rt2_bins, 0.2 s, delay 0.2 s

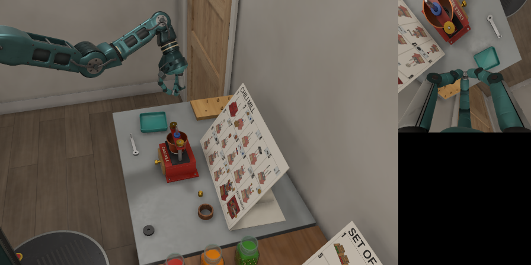R 632 -50 233, 0 0 -100, -8 100 0, 9, tips 0 -12 152, 12 7 152, -10 6 152. Base. Camera 53 -986 1025, 44 59 -67, 82 -58 3

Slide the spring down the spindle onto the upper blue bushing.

0 128 128 128 128 128 128 255 128 128 128 128 128 128 128 128 128 127 128 128
